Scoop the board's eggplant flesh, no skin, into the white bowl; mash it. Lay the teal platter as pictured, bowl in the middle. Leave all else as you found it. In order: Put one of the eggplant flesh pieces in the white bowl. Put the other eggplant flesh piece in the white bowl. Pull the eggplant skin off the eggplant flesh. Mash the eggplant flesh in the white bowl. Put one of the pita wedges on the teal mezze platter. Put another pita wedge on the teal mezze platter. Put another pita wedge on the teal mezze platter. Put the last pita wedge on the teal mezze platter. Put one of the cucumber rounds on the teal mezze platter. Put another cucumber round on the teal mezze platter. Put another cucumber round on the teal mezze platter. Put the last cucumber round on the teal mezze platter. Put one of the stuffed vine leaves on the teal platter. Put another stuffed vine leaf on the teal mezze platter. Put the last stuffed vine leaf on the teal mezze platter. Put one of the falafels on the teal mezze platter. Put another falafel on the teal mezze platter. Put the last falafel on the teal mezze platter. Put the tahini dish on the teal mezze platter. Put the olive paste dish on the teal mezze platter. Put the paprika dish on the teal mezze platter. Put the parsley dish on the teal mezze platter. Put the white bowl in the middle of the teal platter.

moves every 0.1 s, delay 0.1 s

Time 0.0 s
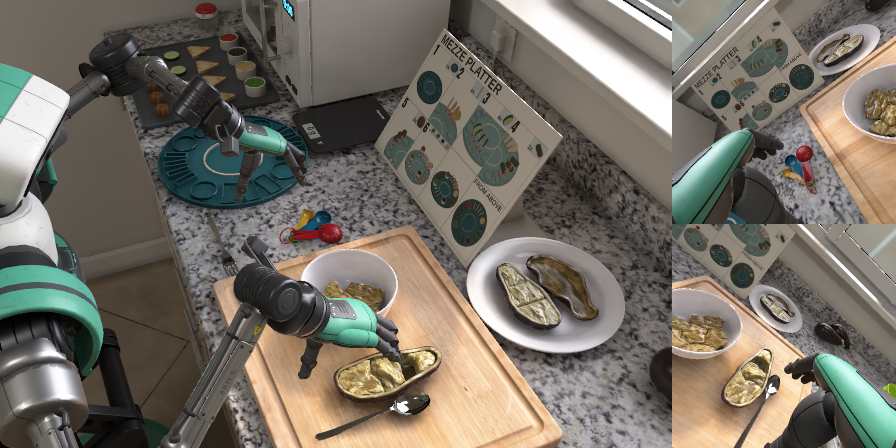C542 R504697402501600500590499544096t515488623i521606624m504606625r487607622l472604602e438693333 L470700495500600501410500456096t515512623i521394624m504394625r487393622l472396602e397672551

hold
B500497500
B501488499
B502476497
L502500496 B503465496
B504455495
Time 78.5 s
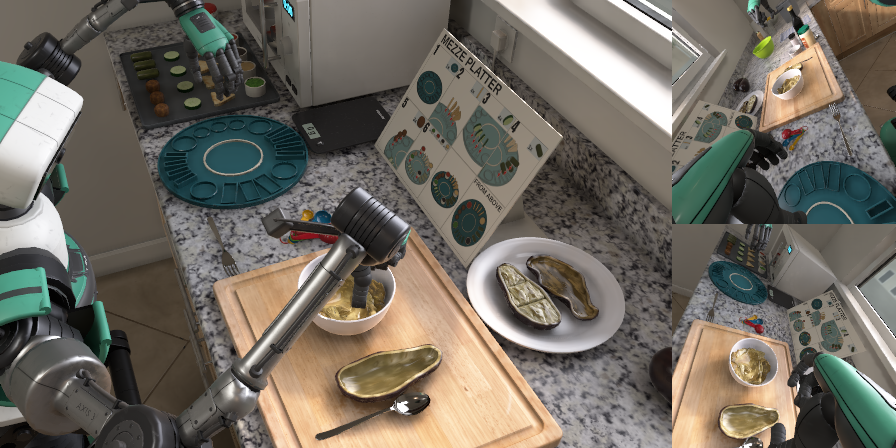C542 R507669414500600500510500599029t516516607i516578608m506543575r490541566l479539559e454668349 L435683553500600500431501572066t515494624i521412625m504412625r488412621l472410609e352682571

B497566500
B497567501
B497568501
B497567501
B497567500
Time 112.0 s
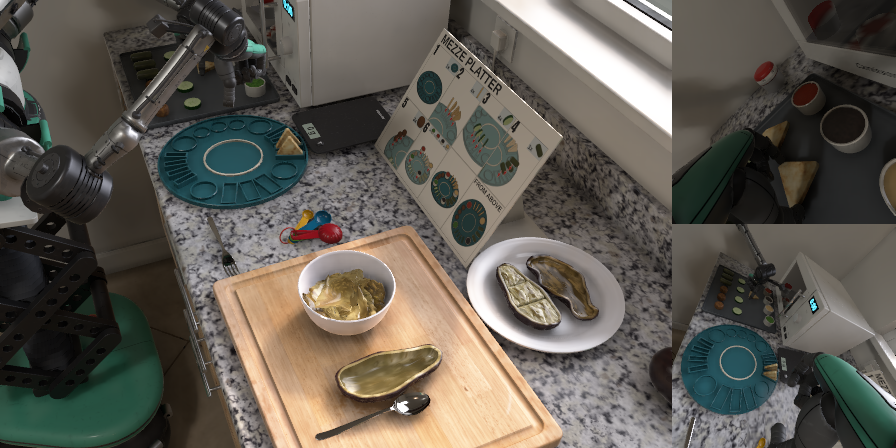C542 R454669522500600500510500600029t516516607i516578608m506543575r490541566l479539559e401668457 L406738667495600499528500404035t515487624i515418625m506457574r490460566l478461560e337668667

Lt501490499i501512499m500500497r500500497
Lt501489499m500500497l501499497
Lt500488499i501513499m500500497r500500497
Lm500500497r500500497l501500498
Lm500500497r500500497l500500498
Lm500500497r500500497l500500498
L499501500500502501500
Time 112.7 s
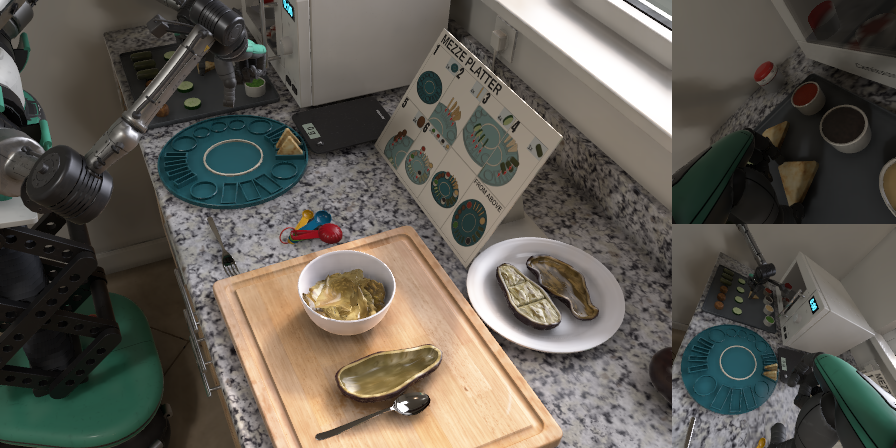C542 R454669522500600500510500600029t516516607i516578608m506543575r490541566l479539559e401668457 L406738667495600499528500404033t515485625i514419625m506456568r490460560l479460555e337668667

L500501500500511504500m500500497r500499497l500499498
L501502500500520508500e498497500
L501502499500525510500m500500497l500499498
L501502498501526511500
L500503499502525513500m500499498r499499499l500499498e503496497
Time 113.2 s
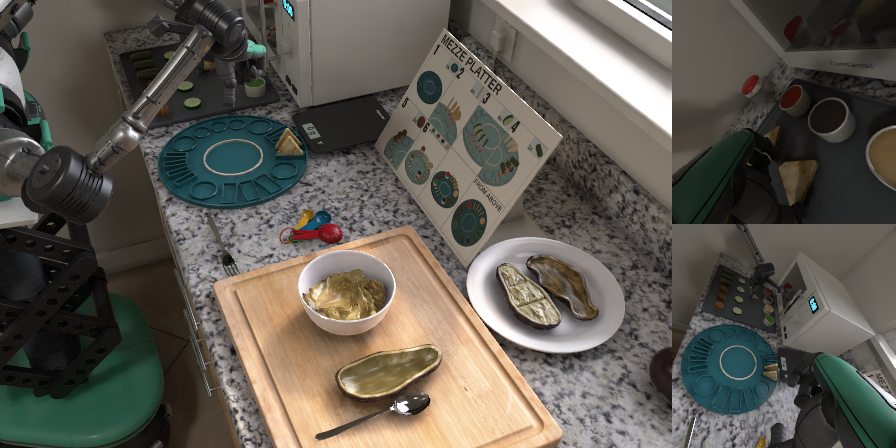C542 R454669521500600500510500600029t516516607i516578608m506543575r490541566l479539559e401669457 L407738666486599500506501400033t516486625i514420625m506456565r490459557l478459553e337667667

L501503499504524516500
L501504498507523518500
L502504497508521519500r500498499
L501505497510519520500
L501505497511518520500
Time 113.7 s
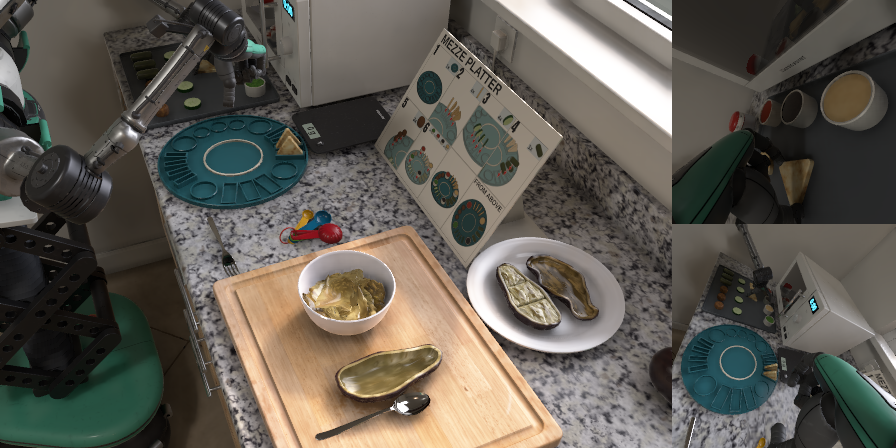C542 R454669521500600500510500600029t516516607i516578608m506543575r490541566l479539559e401668456 L407738666463591517465503406033t514486625i514420625m506455563r490458556l478458551e341666664

L501505497512517520500e521497481
L500505498511516520500
L500504498508512515500t504488499
L500501499505507509500
L499495500503504504500
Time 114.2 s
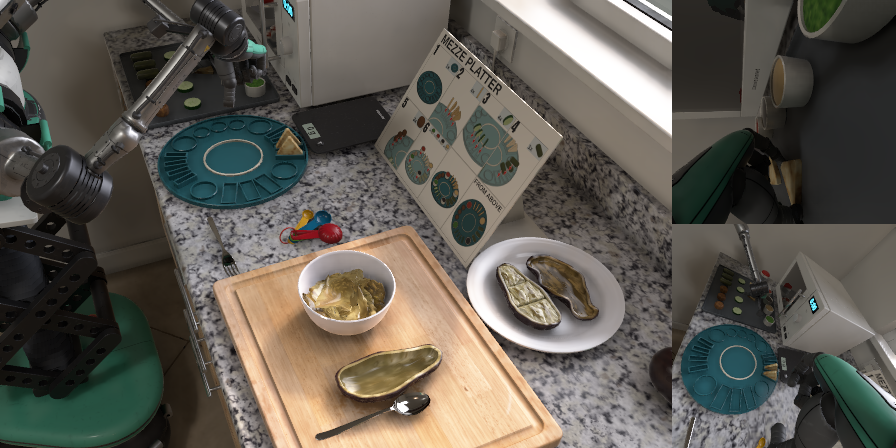C542 R454669521500600500510500600029t516516607i516578608m506543575r490541566l479539559e401668457 L407739666443570543440500420033t514486625i514420625m506455563r490457556l478458551e350665656

L499487500
L500474499
L502465496499500499500
L510464483494502494500e492482498
L520468469488504489500e495486497
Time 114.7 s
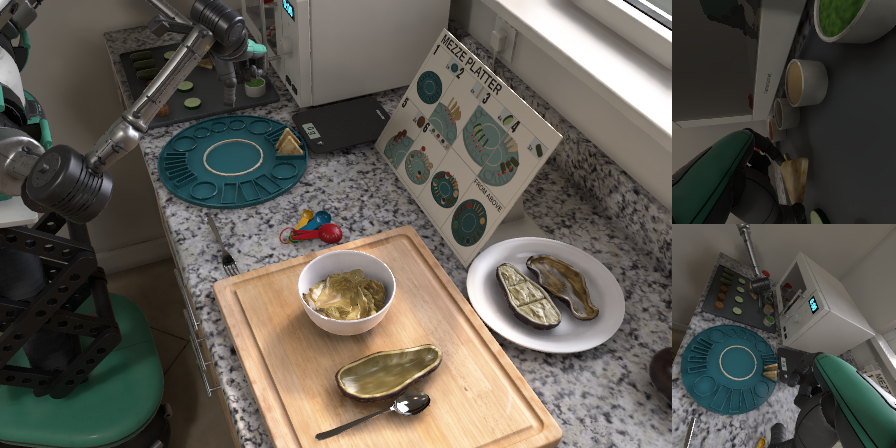C542 R454669522500600500510500600029t516516607i516578608m506543575r490541566l479539559e401668457 L408728665443568546437500422033t516486625i514420625m506455563r490457556l478458551e348659656

L529475456484505485500t500488498e500490494
L533482450482506483500e503495494
L534487447481507481500e504500496
L535488447480507481500e504502497
L535490447479507482500e506504496
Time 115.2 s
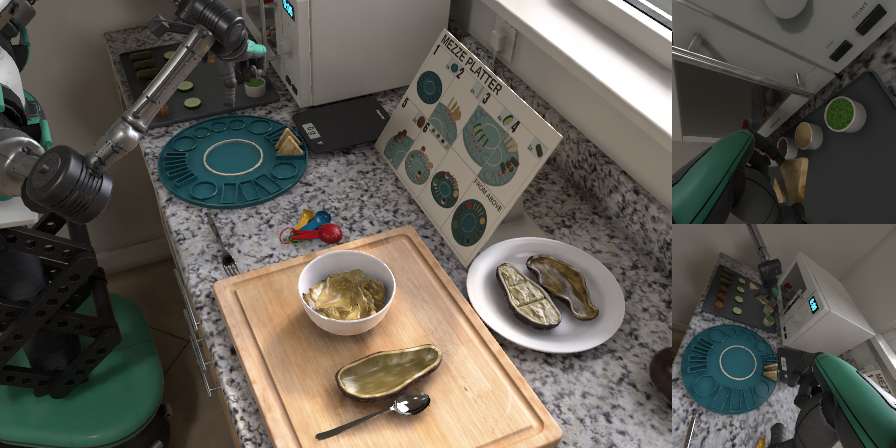C542 R454669522500600500510500600029t516516607i516578608m506543575r490541566l479539559e401668457 L423719643468590530430499429033t516486624i514420625m506455563r490457556l478458551e349657653

L535493447479507482500e508507496
L535498447478506482500e510511496
L536500448477506483500e511514496
L536503448477507484500e513518495
L537505448477507484500e514520495
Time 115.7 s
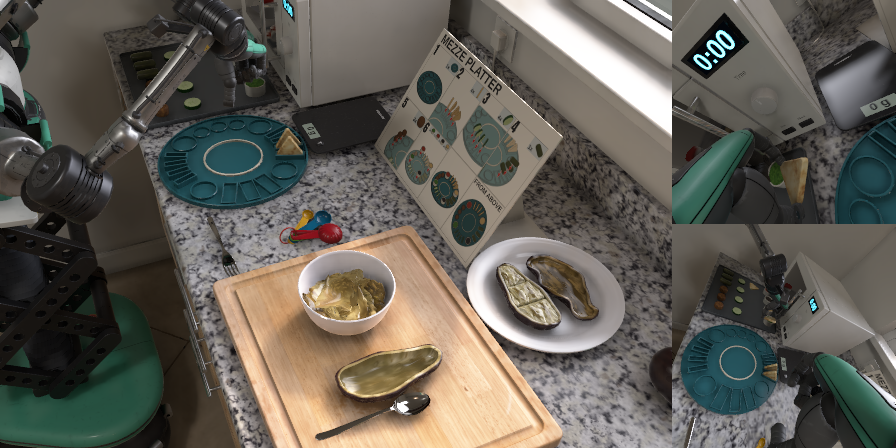C542 R454669522500600500510500600029t516516607i516578608m506543575r490541566l479539559e401668457 L444716616500600497422498438033t515486624i515420625m506455563r490457556l478458551e354660651

L536507448477507484500e514523493
L535509451477506484500e515527492
L529517459481505487500e513527492
L521526470486504490500e511527493
L511532484492502494500e507522496
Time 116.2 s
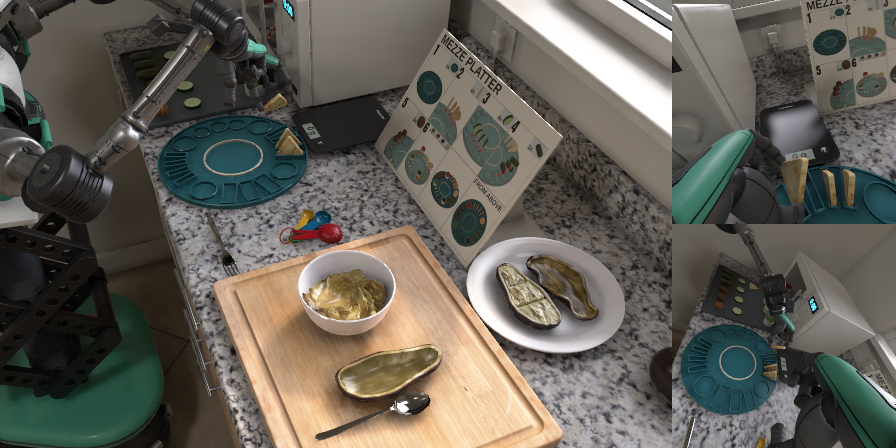C542 R454669522501600500510500600029t516516607i516578608m506543575r490541566l479539559e401668457 L463720589523589460414499448033t515486624i515420625m506455563r490457556l478458551e361672646

L504531495
L500521500
hold
hold
hold
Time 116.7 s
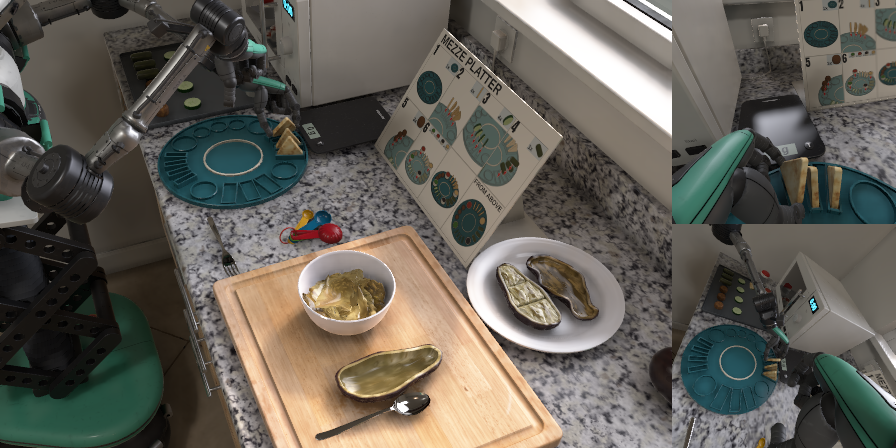C542 R454669522500600500510500600029t516516607i516578608m506543575r490541566l479539559e401668457 L466731585527585454413500450033t515486624i515420625m506455563r490457556l478458551e364679645

L500504501499500498500
L500508502498501497500
L500510501497501496500
L500508500496500496500
L500506499494500496500
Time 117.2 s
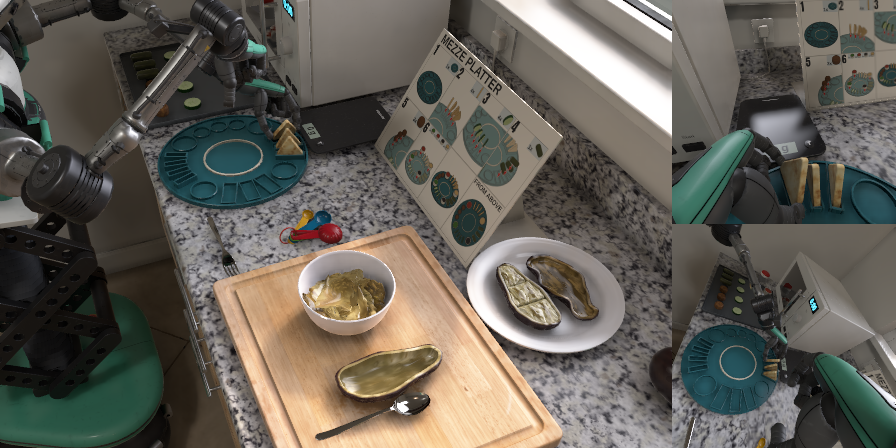C542 R454669522500600500510500600029t516516607i516578608m506543575r490541566l479539559e401668457 L467734585529582451413502451033t515486624i515420625m506455563r490457556l478458551e363682647

L500504499492500495500t499488499
L499504502489500494500
L498505503488500494500
L499505502492500496500
L500503501
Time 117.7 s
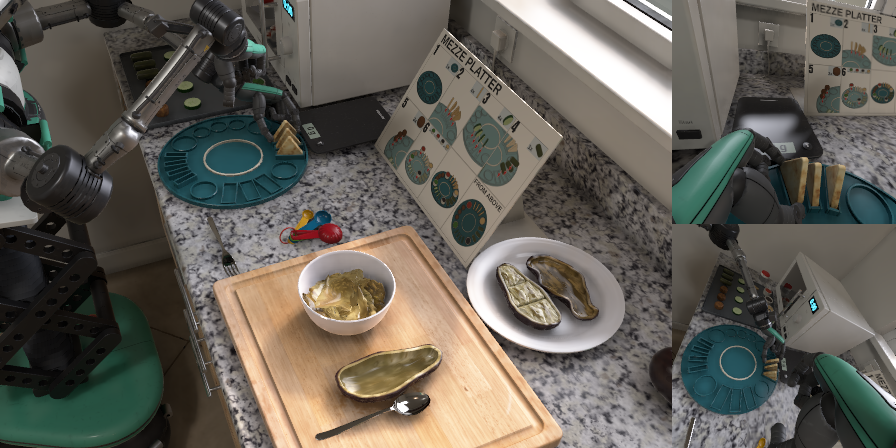C542 R454669522500600500510500600029t516516607i516578608m506543575r490541566l479539559e401668457 L466735585536571440413502450033t516486624i515420625m506455563r490457556l478458551e359689652

hold
hold
Lt498494500i501506500
Lt501500500i500501500
Lt500501500i500499500
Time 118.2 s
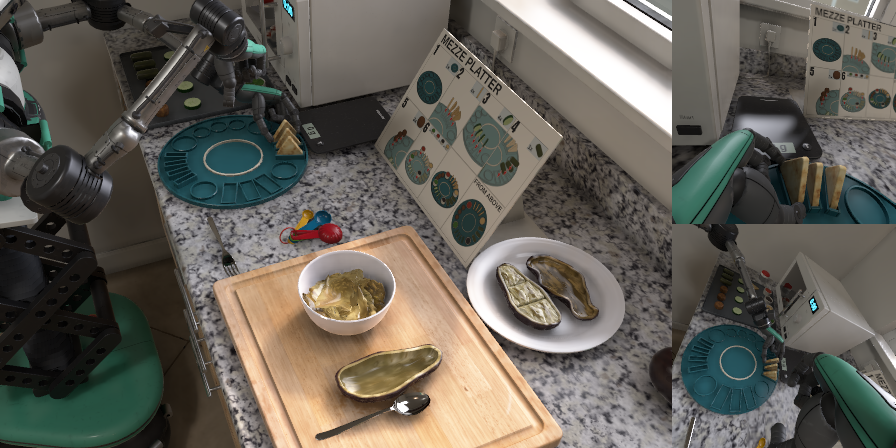C542 R454669522500600500510500600029t516516607i516578608m506543575r490541566l479539559e401668457 L466735585538568438413502450034t517486625i515419625m506455563r490457556l478458551e359690652

Lt500502500i500498500
Lt499502500i500498500
Lt499503500i500497500
Lt498508500i500494500m500501504r500502504l500501503
Lt497508500m500502507r500501503
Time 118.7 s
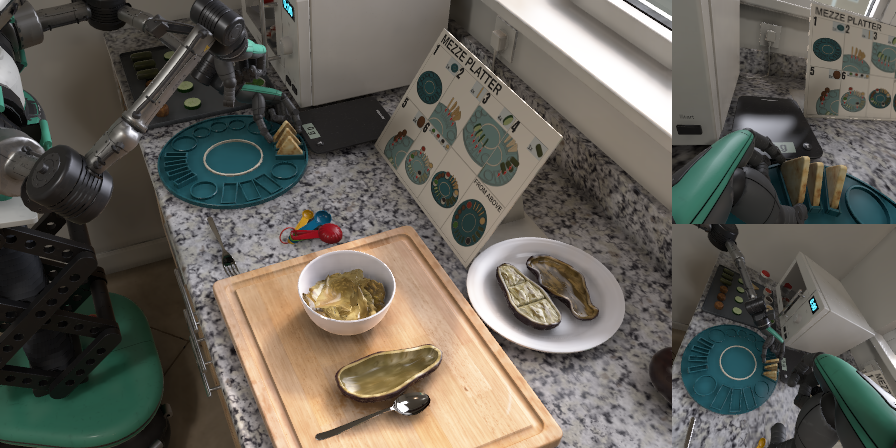C542 R454669522500600500510500600029t516516607i516578608m506543575r490541566l479539559e401668457 L466736585538568438413502450037t518488625i515417625m506455563r490457556l478458551e359690652

Lt496507500i500498500m500501509r500502507l501502506
Lt498501500r500500504l500501503
Li500498500m500499504r500500504l500500503
Lm500499502r500500502l500500502
Lt500498500m500500502r500500502
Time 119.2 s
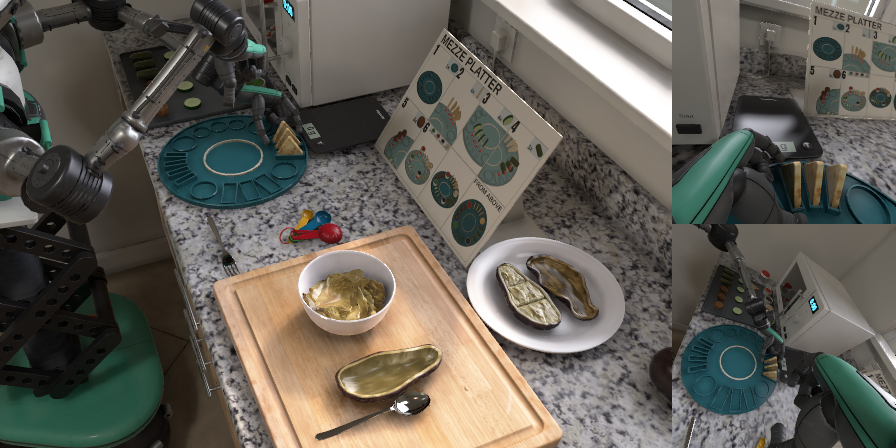C542 R454669522500600500510500600029t516516607i516578608m506543575r490541566l479539559e401668457 L466736585538569438413503450045t514495625i515414625m506457572r490459563l478460556e359691652

hold
L499492502r500500502l500500501
L497479505i500497500r500501501e497484505
L491469514501498501500i500499500r500501501e491476511
L482467526503493504500i500501500r500501501e484474517
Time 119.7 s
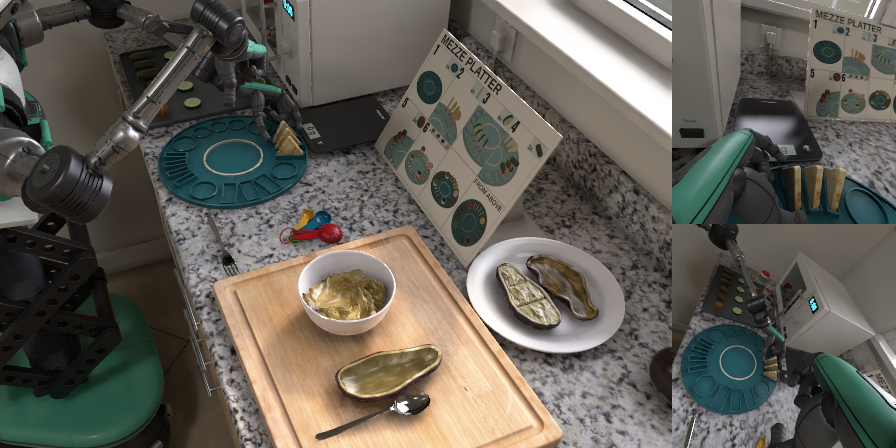C542 R454669522500600500510500600029t516516607i516578608m506543575r490541566l479539559e401668457 L466731587538569438413502450045t514494625i515412626m506457574r490459565l478460558e357685655

L473472537505487507500l501501501e478475521
L467481545507482510500e476478521
L464488550508479511500e475479519
L463489552509478511500e475479516
L463489552509478512500e477481513
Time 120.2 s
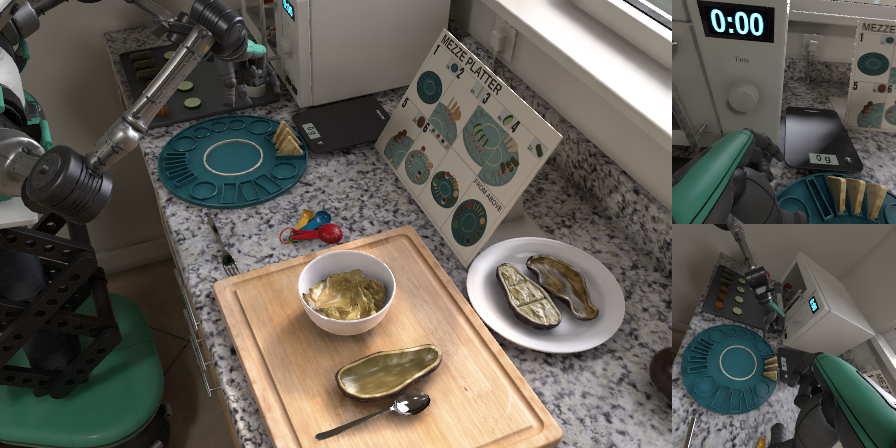C542 R454669522500600500510500600029t516516607i516578608m506543575r490541566l479539559e401668457 L450720608543580457431498428044t514494625i515413625m506457574r490460566l479461559e344674664

L463491551509478513500e479484511
L463494552508478513500e482487509
L464493553507477513500e482489507
L464497553505477514500e482493508
L464501553504478514500e482496508
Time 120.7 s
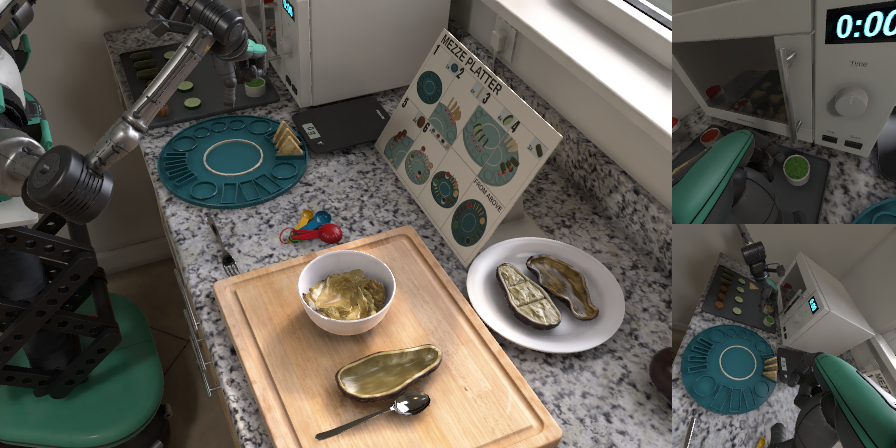C542 R454669522500600500510500600029t516516607i516578608m506543575r490541566l479539559e401668457 L432716633537591482461497408044t514494625i515413625m506457574r490460566l479461559e335669668

L464503554503478515500e484498507
L465505554502478515500e485501507
L465506554501478515500e486501506
L465507555501477515500e487503506
L465508555501477515500e490505505
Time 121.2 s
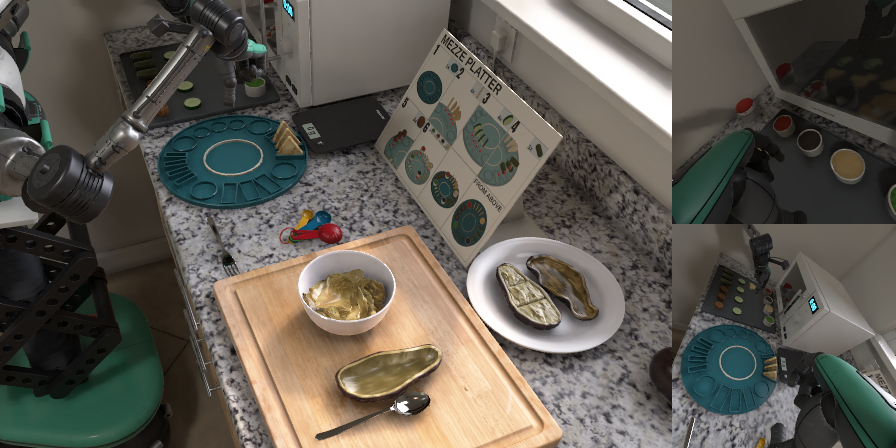C542 R454669522500600500510500600029t516516607i516578608m506543575r490541566l479539559e401668457 L413718660518598495500495400044t514494625i515413625m506457574r490460566l479461559e326668672

L465508555500478515500e491503504
L470513547500481513500
L479520533501486509500
L488522518501492506500
hold
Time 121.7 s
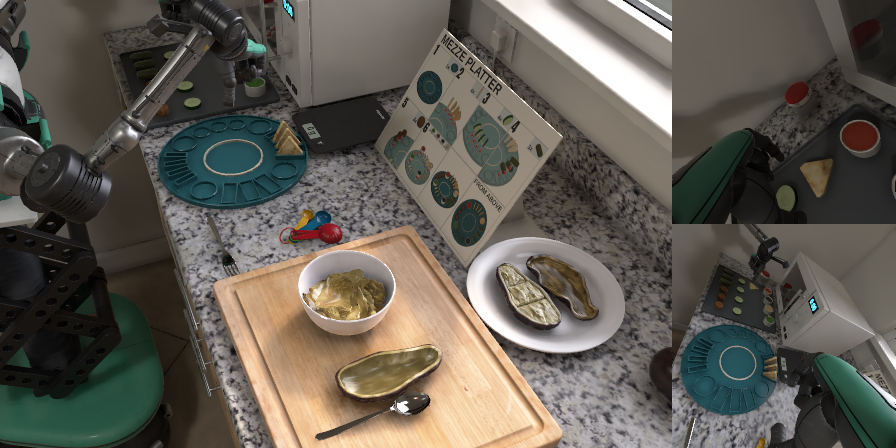C542 R454669522501600500510500600029t516516607i516578608m506543575r490541566l479539559e401668456 L396724683498600498534499406044t514494625i515413625m506457574r490460566l479461559e321671674

L499503502
hold
hold
L506508501500496500500
L512517501500493500500
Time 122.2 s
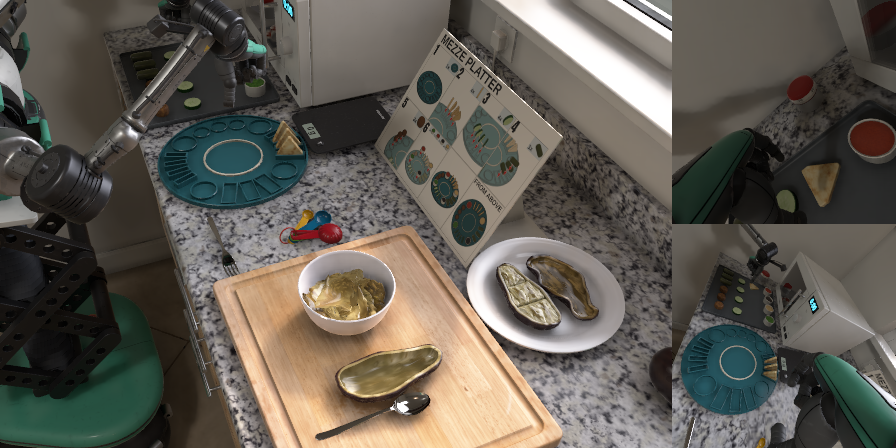C542 R454669522500600500510500600029t516516607i516578608m506543575r490541566l479539559e401668456 L394728685495600498537500407044t514494625i515413625m506457574r490460566l479461559e323672674

L512521501500494500500
L507519501500496500500
L502517501
L500515500
L500509500
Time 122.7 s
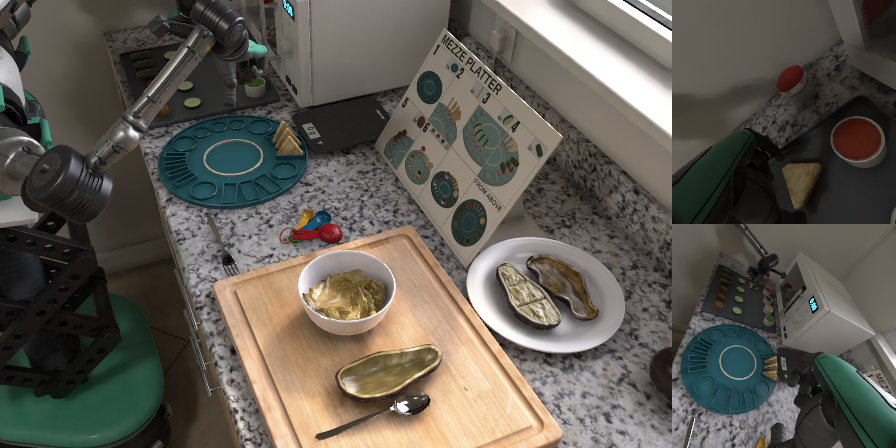C542 R454669522500600500510500600029t516516607i516578608m506543575r490541566l479539559e401668456 L398737686495600497545500411044t514494625i515413625m506457574r490460566l479461559e328675673

L500504499
hold
Li501501500
Lt501499500i501503500
L499502501t501497500i501505500
Li501506500
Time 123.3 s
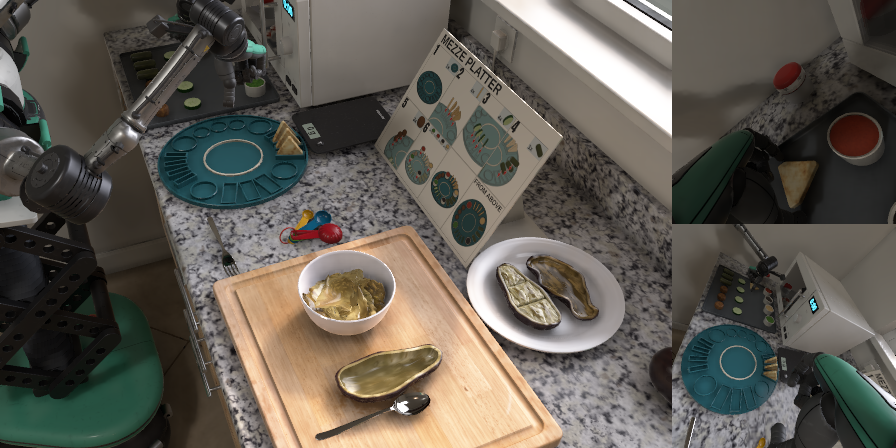C542 R454669521500600500510500600029t516516607i516578608m506543575r490541566l479539559e401668456 L398738686495600498545500411044t515493625i514412625m506457574r490460566l479461559e329676673

L500501500t500496500i500506500
Lt500496500i500506501
Li500507501
Lt500497500
Lt500497500i501504500
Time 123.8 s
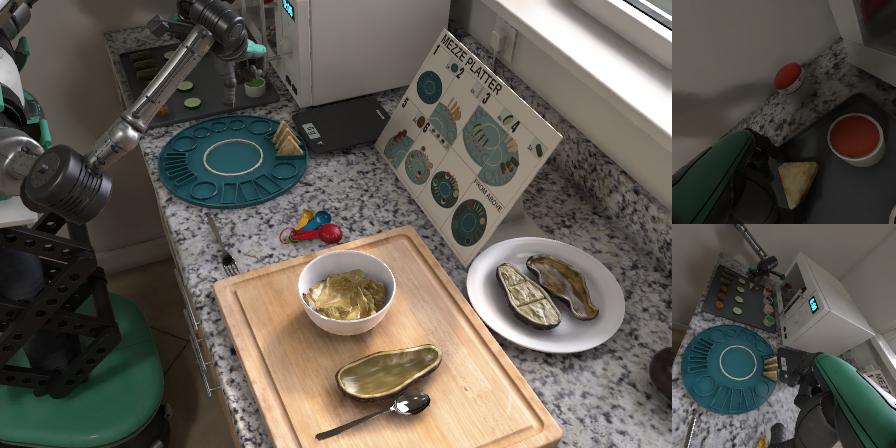C542 R454669522500600500510500600029t516516607i516578608m506543575r490541566l479539559e401668456 L398738686495600498545500411038t515489624i514415626m506457574r490460566l479461559e329676673

Lt500497500
Lt500497500i501504500
Lt500497500
Lt500496500
Lt501500500i500501500
Lt501496500i501506500m500500499r500500499l500500499
Lt501492499i501511499m500500497r500500497l500500497
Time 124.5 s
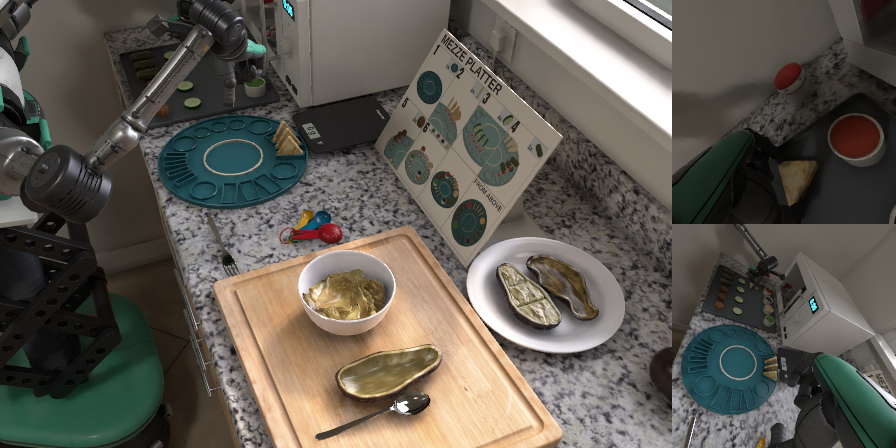C542 R454669522500600500510500600029t516516607i516578608m506543575r490541566l479539559e401668456 L398738686495600498545500411034t515485625i515416626m506457574r490460566l479461559e329676673

Lt500490499i501513499l501500497
Lm500500497r500500497
Lt500489498i501513499m500500497r500500497l501499498
Lm500500497r500500497l500500498
Lm500500497r500500497l500500498
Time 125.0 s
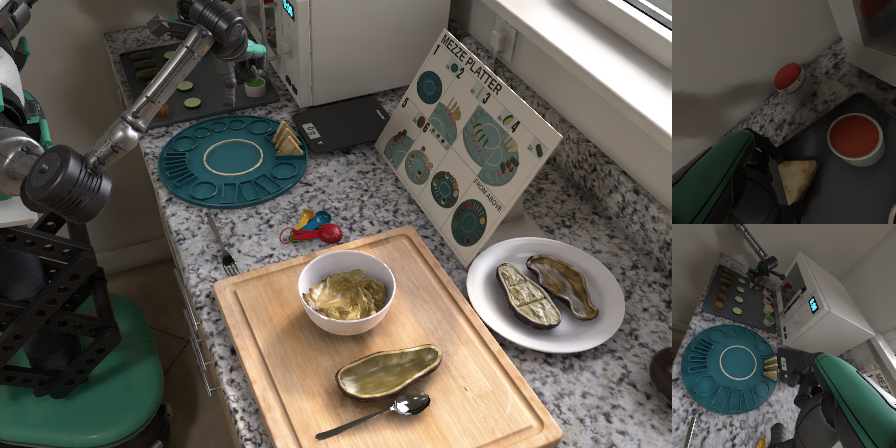C542 R454669522500600500510500600029t516516607i516578608m506543575r490541566l479539559e401668456 L399738686495600498545500411032t515484624i514418625m506457570r490460562l479460556e329676673

Lm500500497r500500497l500500498
hold
Lm500500497r500499497l500499498
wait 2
L500502500499511504500i502513499m500499498r499499499l500499499
L501502500498521507500e496495501
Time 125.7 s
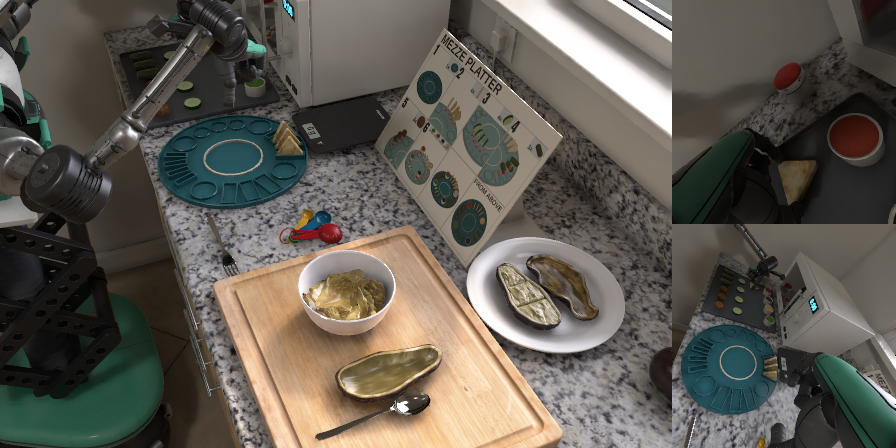C542 R454669522500600500510500600029t516516607i516578608m506543575r490541566l479539559e401668456 L399738686495600498545500411032t515484624i514418625m506457565r490459557l479460552e329676673

L501502500498526510500
L501502499499526511500m500499499r500499499l500499499
L501502499500525514500
L502503499501524516500
L502503498503523518500
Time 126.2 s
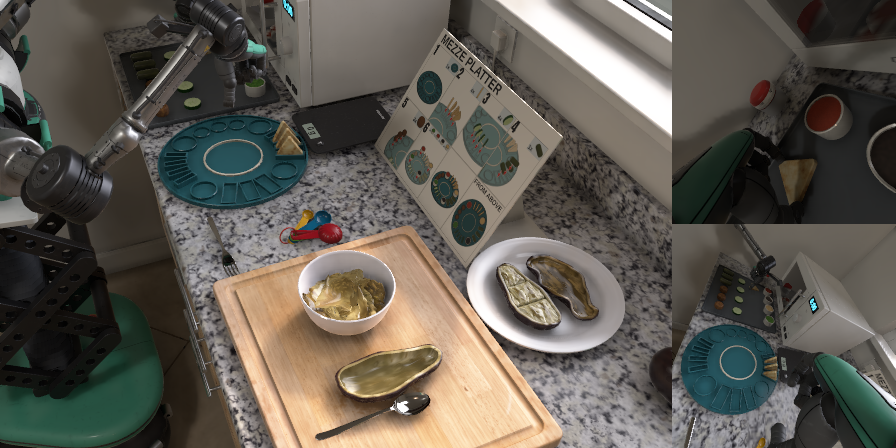C542 R454669521500600500510500600029t516516607i516578608m506543575r490541566l479539559e401668457 L399738686478597501506502400033t515484624i515418625m506455563r490458556l478458551e328674673

L502504498504521520500
L502505497506519521500e520495489
L502505497507518522500
L501505497508517522500
L500504498507516521500t503489499r500499500
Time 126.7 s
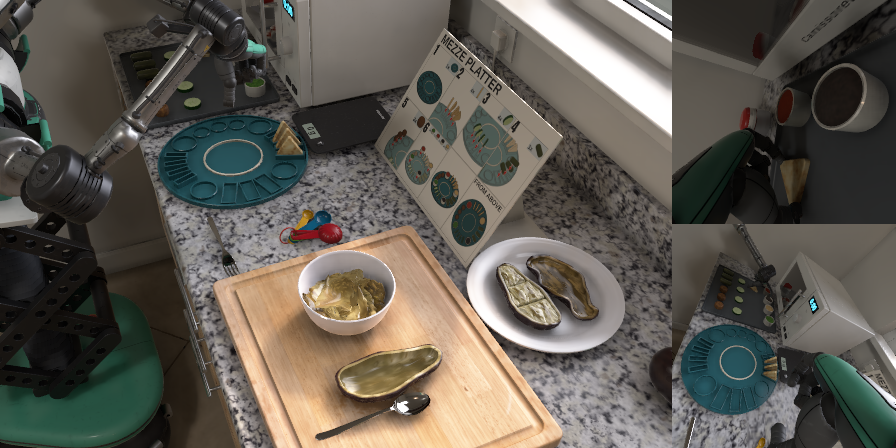C542 R454669521501600500510500600029t516516607i516578608m506543575r490541566l479539559e401668457 L400738685449584519470503405033t513484624i515418625m506455562r490458556l478458551e336672669

L500504499506512516500
L500502499504508510500
L500496499502504505500
L499488500500502502500
L499476500
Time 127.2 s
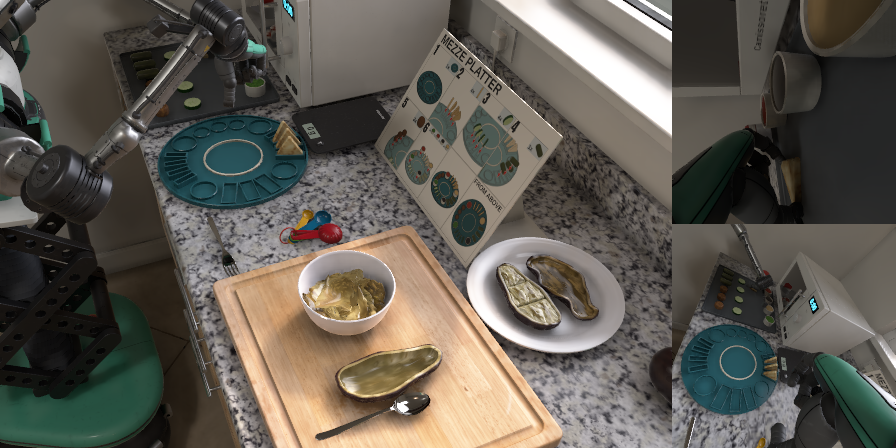C542 R454669522500600500510500600029t516516607i516578608m506543575r490541566l479539559e401668457 L399738685435567535453500412033t515484624i515418625m506455562r490457556l478458551e342672665

L501467497499500499500e495484500
L509464483496501495500e497481496
L518467468493503490500
L526476455489504485500
L531484448487505482500
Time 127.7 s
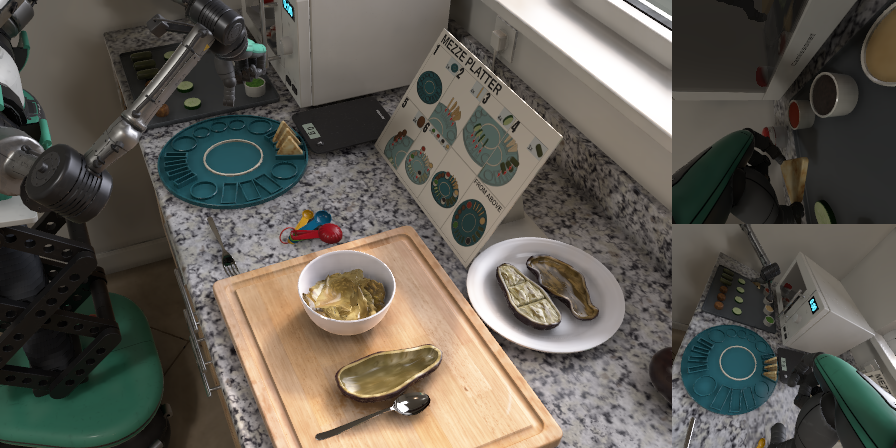C542 R454669522501600500510500600029t516516607i516578608m506543575r490541566l479539559e401668456 L403724679441573533450499413033t515485624i515418625m506455562r490457556l478458551e340665664

L532487445486505481500e508495492
L532488445486505480500e508495492
L532489445486505480500e510499492
L532491445486505481500e510500492
L532495445485504481500e512503491
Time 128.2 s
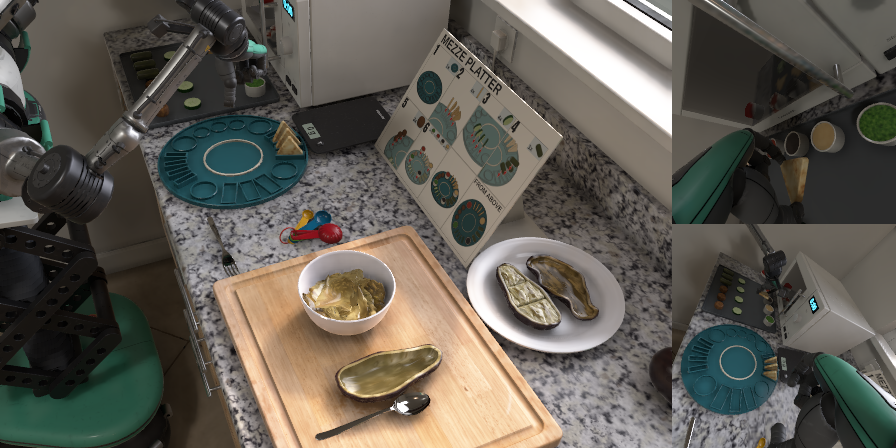C542 R454669522500600500510500600029t516516607i516578608m506543575r490541566l479539559e401668457 L422717651472594518442499418033t515485624i515418625m506455562r490457556l478458551e344663661

L533497445484505481500e512506492
L533500445483505481500e512509493
L533501446483505482500e513511491
L532504446483505482500e515513490
L533506446483505482500e516516489
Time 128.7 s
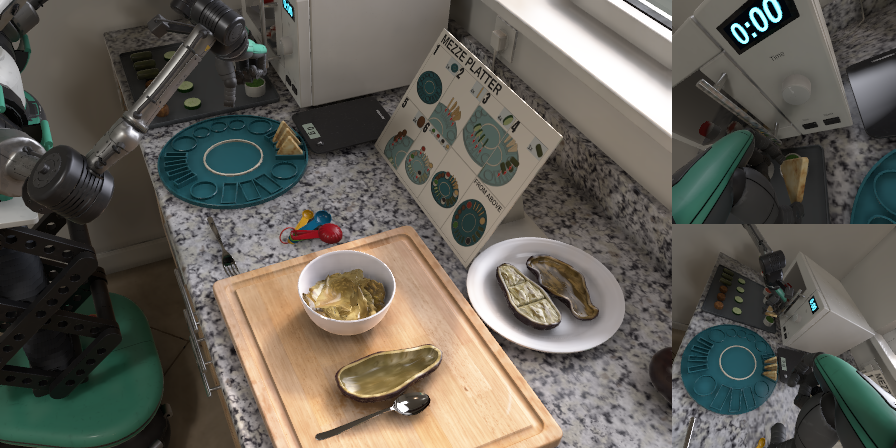C542 R454669522500600500510500600029t516516607i516578608m506543575r490541566l479539559e401669457 L441716623506600493435498424033t515485624i515418625m506455562r490457556l478458551e351666656

L533506446483505482500e515515488
L532509447484505482500
L526516457487504485500
L519526469490503489500
L511531485494501494500
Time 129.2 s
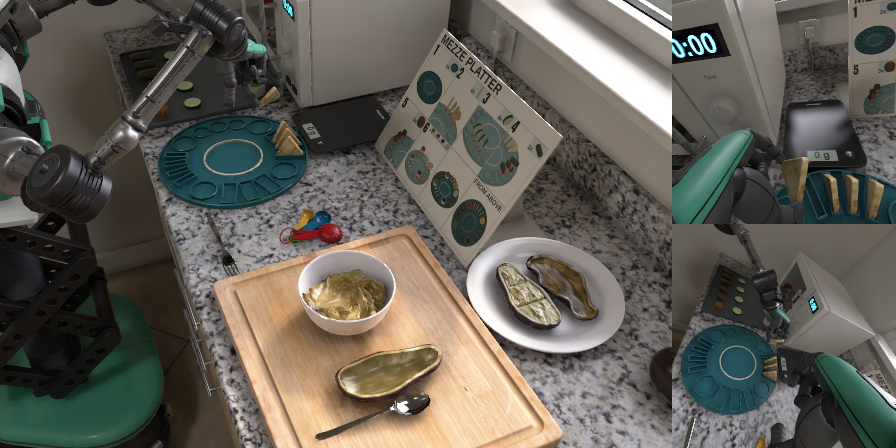C542 R454669521500600500510500600029t516516607i516578608m506543575r490541566l479539559e401668457 L459720596532589467428500430033t515485624i515418625m506455562r490457556l478458551e360675650

L504531496e503516499
L500521500e501508500
Le500503500
hold
hold
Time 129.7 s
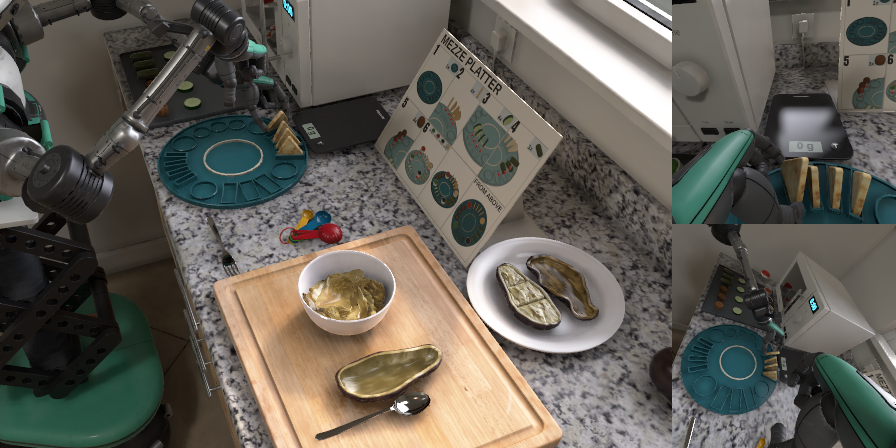C542 R454669522500600500510500600029t516516607i516578608m506543575r490541566l479539559e401668457 L462731591536585462428500431033t515485624i515418625m506455562r490457556l478458551e362681648

L498505501497500497500
L497508501494500494500
L498509501495500495500
L500507500497500497500
L501505499496500496500
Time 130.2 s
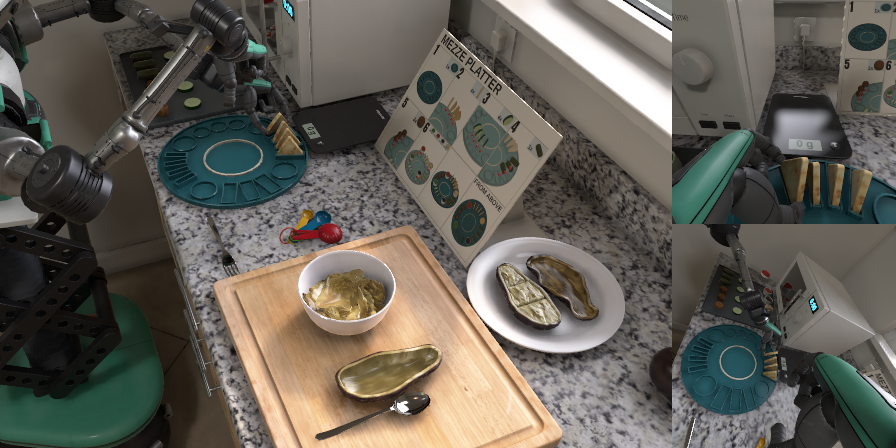C542 R454669522500600500510500600029t516516607i516578608m506543575r490541566l479539559e401668457 L461734591541580457428500431033t515485624i515418625m506455562r490457556l478458551e360685651

L501504499494500494500
L499504501492500493500
L498504502491500493500e492511510
L497504503494500495500
L498503503
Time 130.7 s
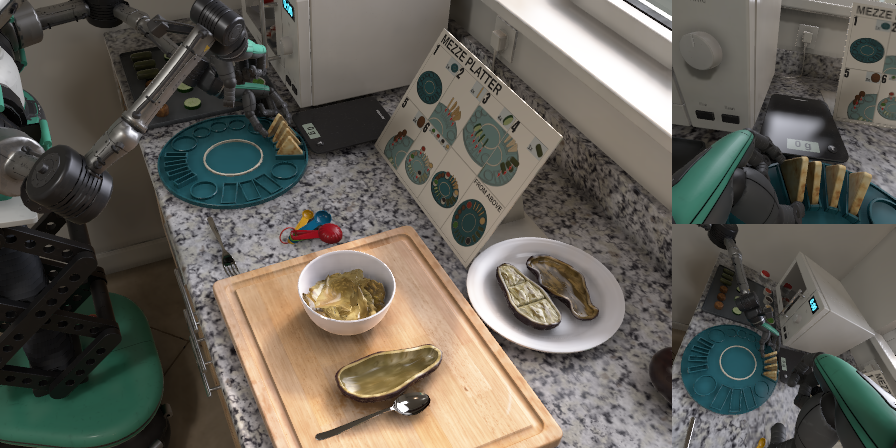C542 R454669522500600500510500600029t516516607i516578608m506543575r490541566l479539559e401668457 L461735591549571449428500431033t516485624i516418625m506455562r490457556l478458551e357690654

hold
L499502501
hold
L500502500
hold
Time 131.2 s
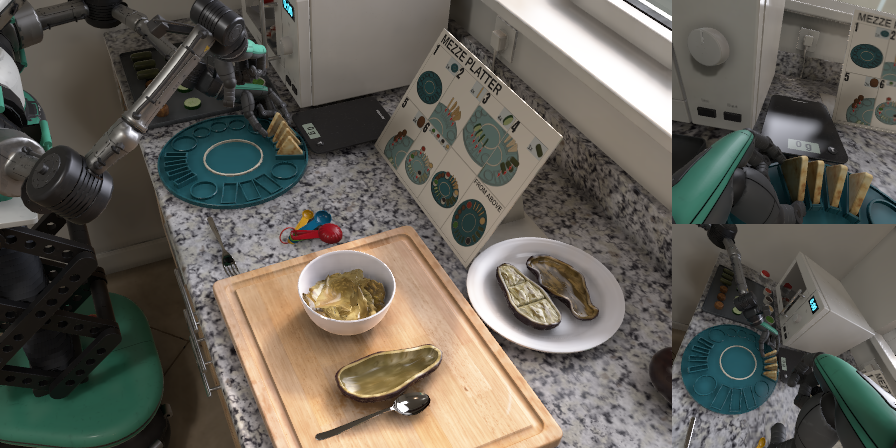C542 R454669521500600500510500600029t516516607i516578608m506543575r490541566l479539559e401668457 L461735591550569448427501431033t517485624i516418625m506455562r490457556l478458551e356691656

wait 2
Lt499494500i500506500
Lt501500500i500501500
Lt500501500i500499500
Lt500502500i500498500
Lt499502500i500498500
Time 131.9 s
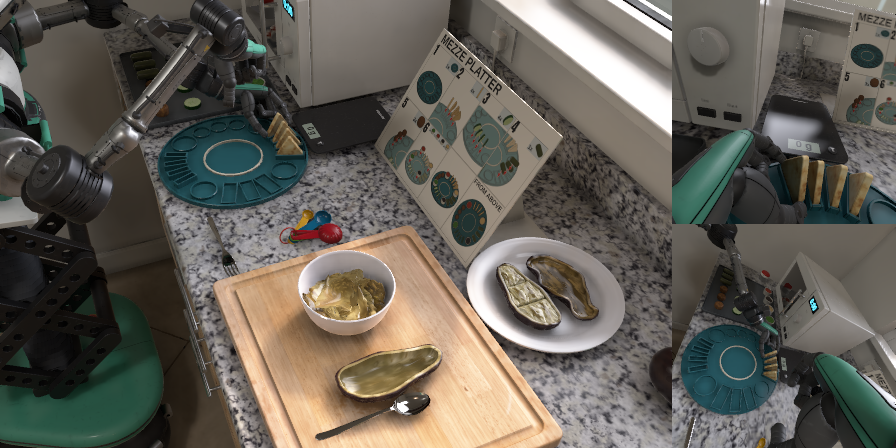C542 R454669522500600500510500600029t516516607i516578608m506543575r490541566l479539559e401669457 L461736591550569448428501431035t518486624i516417625m506455562r490457556l478458551e356691655

L500501500t499503500i500497500
Lt498508500i499494500m500501504r500501502l500502503
Lt497509500i499494500m500502507r500502506l500501503
Lt496508500i499497500m500501508r500501505l501502506
Lt498502500i499502500m500501507r500501503l501500504
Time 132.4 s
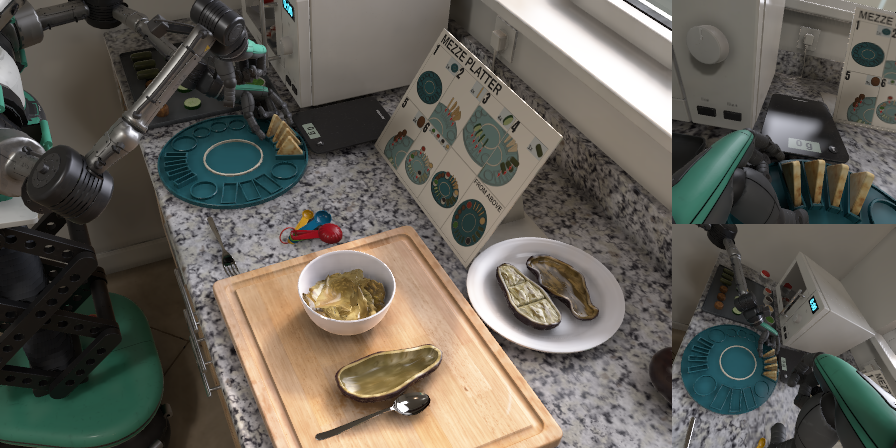C542 R454669522500600500510500600029t516516607i516578608m506543575r490541566l479539559e401669457 L461736591550569448428500431046t516494624i516410626m506456567r490459560l478459553e356691655

Lt499499500m500500505r500500502l500500503
Lr500500502l500500502
Lr500500502
Lr500500502
L498492501m500500501r500500502l500500501
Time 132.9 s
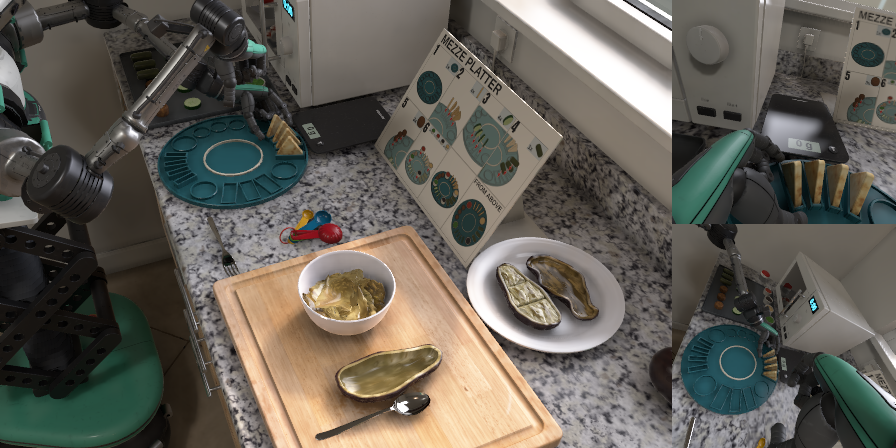C542 R454669522500600500510500600029t516516607i516578608m506543575r490541566l479539559e401668457 L461736591550569448428500431045t515494624i515413626m506457574r490459563l478460558e356691655

L496479504r500500502
L490468510503505500500
L483466515508514502500r500501501l501501501e480470519
L477470518513523503500e475466521
L474478518516529504500e474467518
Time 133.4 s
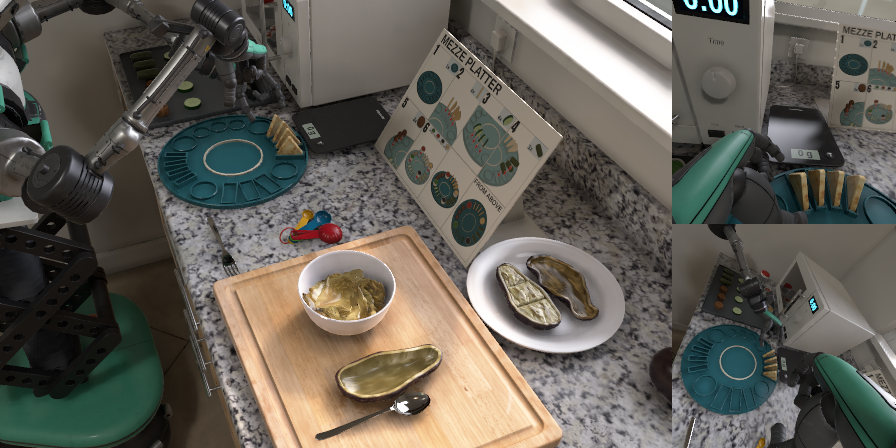C542 R454669522500600500510500600029t516516607i516578608m506543575r490541566l479539559e401668457 L456724596542574447420504441045t515494624i515413626m506457574r490460566l478461559e351684660

L473486518517531505500
L474486518518532504500
L474489517518532503500
L473491517519533501500
L472495517519533499500
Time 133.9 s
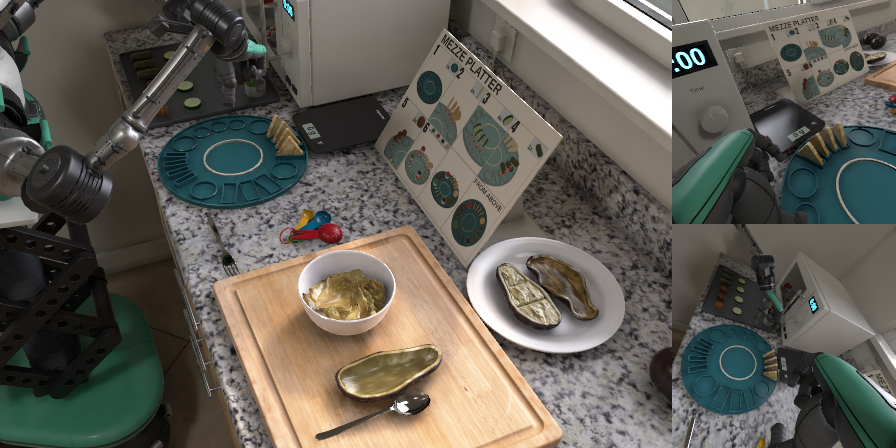C542 R454669522500600500510500600029t516516607i516578608m506543575r490541566l479539559e401668457 L441718604510591459401507492045t515494624i515413626m506457574r490460566l479461560e339672667

L471497517518533497500
L470500516517532496500
L469502516517532494500e482506510
L469505517517532491500e480506510
L469507517516532490500e477509511
